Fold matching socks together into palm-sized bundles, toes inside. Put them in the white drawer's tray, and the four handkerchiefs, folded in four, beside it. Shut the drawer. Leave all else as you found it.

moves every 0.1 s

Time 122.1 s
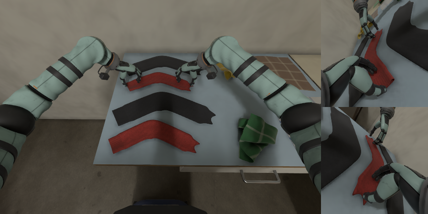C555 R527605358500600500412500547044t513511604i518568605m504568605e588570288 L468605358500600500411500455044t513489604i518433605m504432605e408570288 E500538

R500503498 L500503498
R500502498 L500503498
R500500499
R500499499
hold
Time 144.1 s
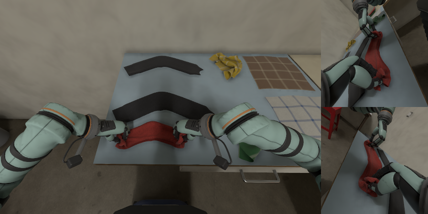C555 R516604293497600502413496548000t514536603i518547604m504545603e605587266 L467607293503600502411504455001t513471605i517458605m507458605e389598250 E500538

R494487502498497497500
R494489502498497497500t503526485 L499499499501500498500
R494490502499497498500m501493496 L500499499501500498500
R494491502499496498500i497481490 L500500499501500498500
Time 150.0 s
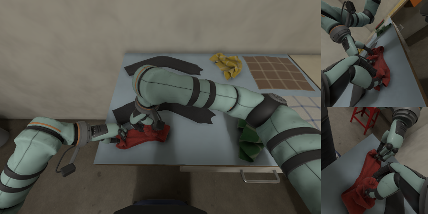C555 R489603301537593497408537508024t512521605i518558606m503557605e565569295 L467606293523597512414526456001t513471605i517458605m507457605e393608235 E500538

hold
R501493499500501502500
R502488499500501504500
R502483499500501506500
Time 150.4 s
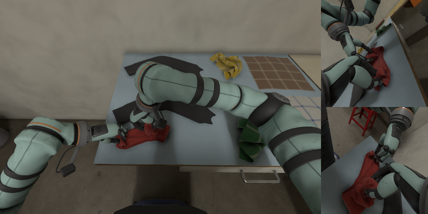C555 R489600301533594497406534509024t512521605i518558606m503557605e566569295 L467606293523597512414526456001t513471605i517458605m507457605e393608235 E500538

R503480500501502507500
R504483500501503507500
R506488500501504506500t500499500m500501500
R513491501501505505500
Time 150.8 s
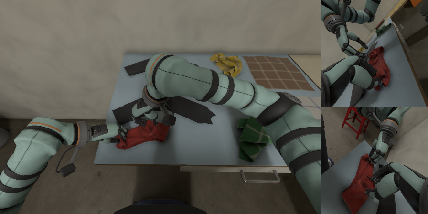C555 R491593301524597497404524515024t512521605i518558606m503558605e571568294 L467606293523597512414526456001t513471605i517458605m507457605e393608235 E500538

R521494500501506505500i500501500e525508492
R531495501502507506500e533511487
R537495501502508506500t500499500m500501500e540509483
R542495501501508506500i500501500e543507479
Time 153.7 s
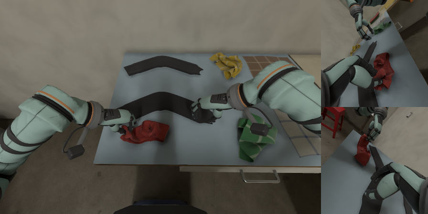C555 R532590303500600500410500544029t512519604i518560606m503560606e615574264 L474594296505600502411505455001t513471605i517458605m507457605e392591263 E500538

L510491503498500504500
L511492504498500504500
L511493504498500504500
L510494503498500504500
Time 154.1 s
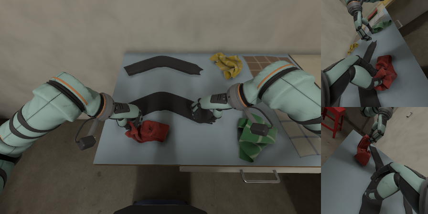C555 R532590303500600500410500544029t512519604i518560606m503560606e615574264 L478592297498600499411498455000t513471605i517458605m507458605e396584273 E500538

L506496501499500503500
L502497500
L500498499
hold
hold
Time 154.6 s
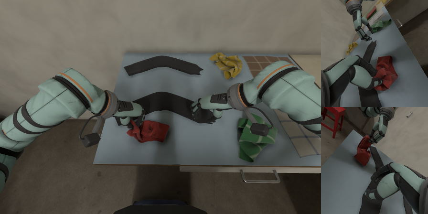C555 R532590303500600500410500544029t512519604i518560606m503560606e615574264 L480591298496600498411496455000t513471605i517458605m507458605e398582276 E500538

hold
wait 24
L502498500499500502500
L505499502498499504500
L508499504497499505500
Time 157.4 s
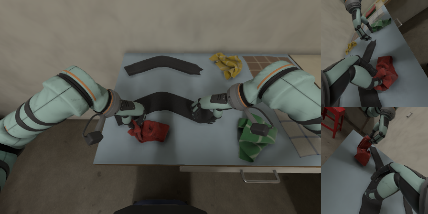C555 R533590303500600500410500544029t512519604i518560606m503560606e615574264 L481591298493600497411492454000t513471605i517458605m507458605e399580278 E500538

L511499505497499505500
L514499506497499506500
L514500506497499507500e521491517
L514500506497499507500
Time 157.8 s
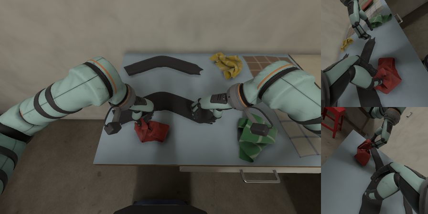C555 R532590303500600500410500544029t512519604i518560606m503560606e615574264 L486592301483598491413481454000t513471605i517458605m507458605e407575286 E500538

L514500506496499506500
L512501505496499506500
L510503504497499506500
L509506504497499506500
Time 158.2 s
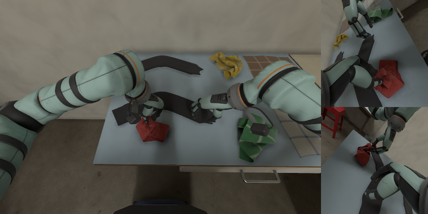C555 R532590303500600500410500544029t512519604i518560606m503560606e614574264 L491593304473595485417470454000t513471605i517458605m507458605e415569291 E500538

L509509504497498506500
L508510504497498506500
L507510503497499506500
L506508501497499505500
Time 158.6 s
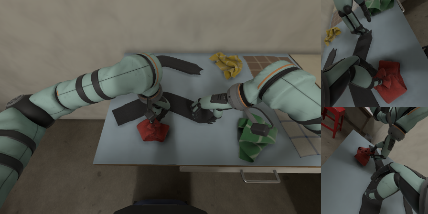C555 R532590303500600500410500544029t512519604i518560606m503560606e614573264 L495598305464591479421459454000t513471605i517458605m507458605e422568294 E500538

L504505501498499504500
L501502500499499502500
L499500499500500501500
hold
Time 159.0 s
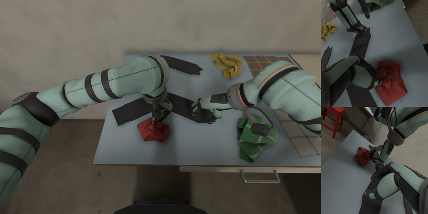C555 R532590303500600500410500544029t512519604i518560606m503560606e614573264 L496600306461589477424454454000t513471605i517458605m507458605e424567295 E500538

hold
hold
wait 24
L501499497500505500500
L502500495500510500500e505509498
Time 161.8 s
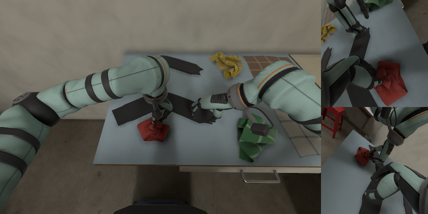C555 R532590303500600500410500544029t512519604i518560606m503560606e614574264 L496600305460589478422454457000t513471605i517458605m507458605e424567295 E500538

L502500494500514500500
L503501492500516500500
L503500493500514500500
L502500494500512500500
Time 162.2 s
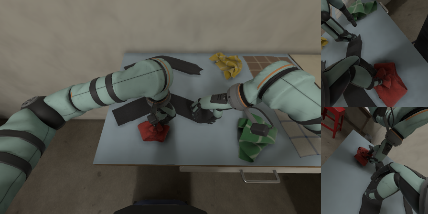C555 R532590303500600500410500544029t512519604i518560606m503560606e614574264 L497601303456589487415454474000t514471605i517458605m507458605e427570294 E500538

L501499496500507500500
hold
hold
hold
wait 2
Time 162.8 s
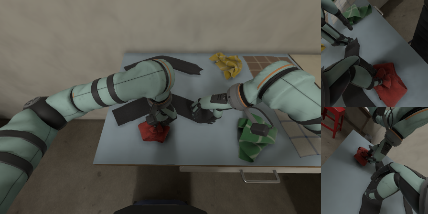C555 R532590303500600500410500544029t512519604i518560606m503560606e614574264 L498601303455589490413454480000t514471605i517458605m507458605e427571294 E500538

L498499500
hold
L499499499
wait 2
L499498499500501498500t503467483i498519489
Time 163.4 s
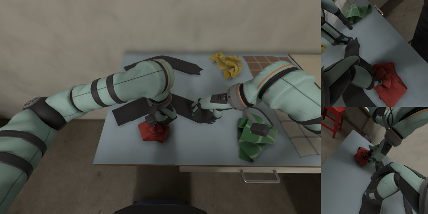C555 R532590303500600500410500544029t512519604i518560606m503560606e614574264 L497601303455589490413454480000t514471605i517458605m507458605e427571294 E500538

L499498499500501496500t502475490i499512494m497506497
L499499499501501496500t500491497i500499499m497497499
L499498499501501496500t499498499i500495500m497495500
L500498499501500495500t499503500i500490500m499490500
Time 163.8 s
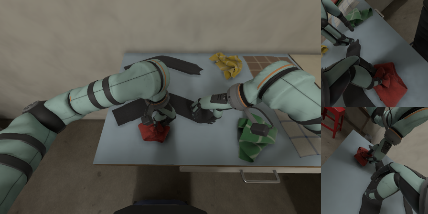C555 R532590303500600500410500544029t512519604i518560606m503560606e614574264 L497601303461591491411460481002t513470604i518455605m504455605e425573293 E500538

L500498499502501494500t499501500i500494500m499494500
L500498499502501494500t499507500i500490500m500491500e497515493
L500498498501501494500t500503500i500497500m500497500
L501498499501501494500t500506500i500495500m500495500
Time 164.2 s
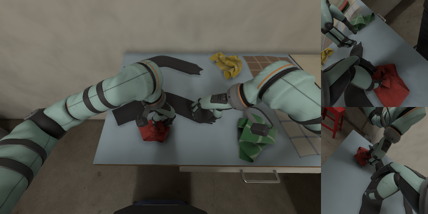C555 R532590303500600500410500544029t512519604i518560606m503560606e614574264 L498601303469595494407468481016t512474604i518445605m503446605e423579290 E500538

L501498499501501494500t500503500i500499500m500498500
L501499499502501493500t500505500i500496500m500496500
L501499499502501492500t500503500i500498500
L501498499502501492500t500505500i500495500m500495500
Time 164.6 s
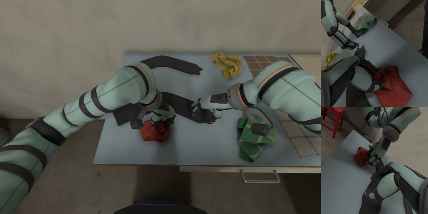C555 R532590303500600500410500544029t512519604i518560606m503560606e614574264 L499601303479598496404479482023t512478604i518443605m503443605e422584287 E500538

L502498499501501492500t500503500i500498500m500497500
L503498499501502491500t500505500i500495500m500495500
L503499499502501491500t500503500i500498500m500498500
L504499499502501492500t500505500i500495500m500496500
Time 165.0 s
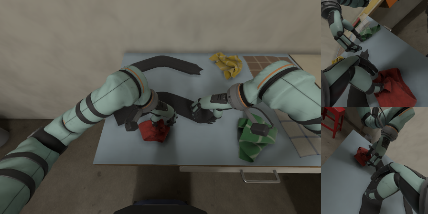C555 R532590303500600500410500544029t512519604i518560606m503560606e614574264 L501600303492600499402492484032t512483604i518438605m503438605e421590283 E500538

L505498500501501493500t501503500i500498500m500498500e505515489
L505499500501501494500t501503500i500497500m500497500e506512491
L506499499501500496500i500498500e505509495
L508499500501500497500
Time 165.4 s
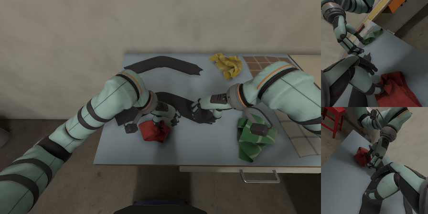C555 R532590303500600500410500544029t512519604i518560606m503560606e614574264 L504601304501600500401501485038t513486604i518435605m503435605e423595280 E500538

L509500500501500497500
L510500499
L509499499500500498500
L508499499500500497500
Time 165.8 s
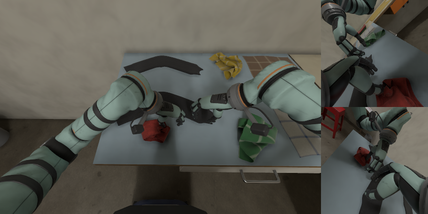C555 R532590303500600500410500544029t512519604i518560606m503560606e614574264 L508601304505600500401505485039t513487604i518434605m503435605e426596279 E500538

L506499499
L504497499501500499500
L503495500
L502492499
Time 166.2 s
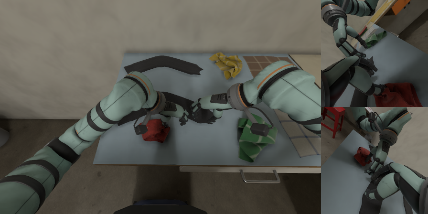C555 R532590303500600500410500544029t512519604i518560606m503560606e614574264 L511600304506600501401507485039t513487604i518434605m503435605e428597279 E500538

L502489499
L501487499
L500487499
L500489499
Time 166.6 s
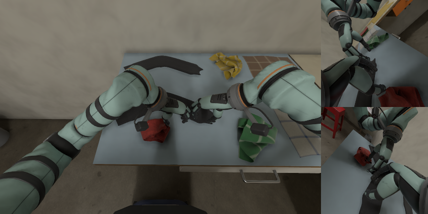C555 R532590303500600500410500544029t512519604i518560606m503560606e614574264 L512596304507600501401507485039t513487604i518434605m503435605e428593282 E500538

L500492499
L500495499
hold
hold
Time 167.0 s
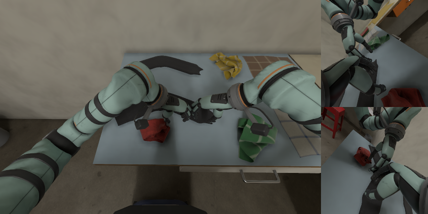C555 R532590303500600500410500544029t512519604i518560606m503560605e614574264 L512594304507600501401507485039t513487604i518434605m503436605e428592283 E500538

Rm501501500 Lm500498500 B501500500
B509500499
B521501498
Lm500498501 B528501497
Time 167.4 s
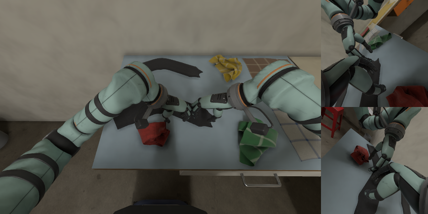C554 R532590304500600501410499544029t512519604i518560606m504560605e614574264 L512594305507600502401507485039t513487604i518434605m503435605e428592283 E500538

Lm500497501 B525500497
Rm500502500 B514500499
hold
hold
